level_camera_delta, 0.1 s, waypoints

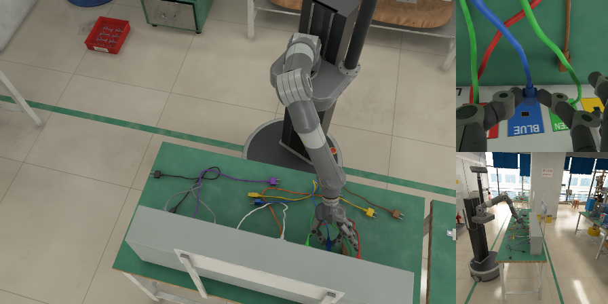R 316 1606 496, 4 81 -58, 98 -15 -13, 15, tips 0 -23 175, 30 87 179, 0 15 178, -30 102 174. Base. Camera 2471, -4 87 49, 100 5 0

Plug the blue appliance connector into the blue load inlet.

R499500500500500501485t500516494i500505498m500473487r500500499 B501500501
